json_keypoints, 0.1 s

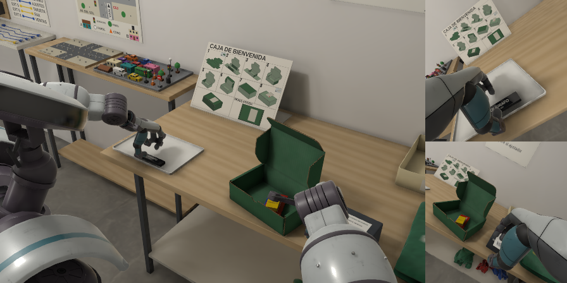R 711 -209 166, 16 19 -97, 93 30 21, 49, tips 21 23 153, 29 93 155, 5 93 155. L 669 509 33, 0 0 -100, -97 -23 0, 25, tips 24 -26 133, 25 -90 135, 9 -54 93. Base. Camera 8 -675 898, 53 66 -52, 77 -63 -1
{"right": {"points": [690.9, -231.4, 282.1, 678.3, -219.2, 158.4, 742.8, -198.6, 173.3], "thumb": [21.3, 23.1, 153.4], "index": [29.4, 93.0, 155.0], "middle": [5.5, 92.7, 154.5]}, "left": {"points": [668.6, 509.5, 152.6, 646.5, 504.0, 32.6, 690.7, 514.5, 32.5], "thumb": [24.3, -26.3, 133.1], "index": [24.8, -89.8, 135.0], "middle": [8.6, -54.5, 92.9]}, "base": [0.0, 0.0, 0.000]}

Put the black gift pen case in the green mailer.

{"right": {"points": [691.4, -231.3, 281.8, 678.8, -219.1, 158.2, 743.1, -198.6, 172.9], "thumb": [21.5, 22.9, 153.5], "index": [29.4, 92.9, 155.1], "middle": [5.5, 92.6, 154.1]}, "left": {"points": [669.7, 508.2, 133.4, 647.8, 502.7, 13.3, 692.0, 512.9, 13.4], "thumb": [24.4, -26.1, 133.2], "index": [24.8, -89.7, 135.0], "middle": [8.6, -54.2, 92.6]}, "base": [0.1, 0.2, 0.000]}
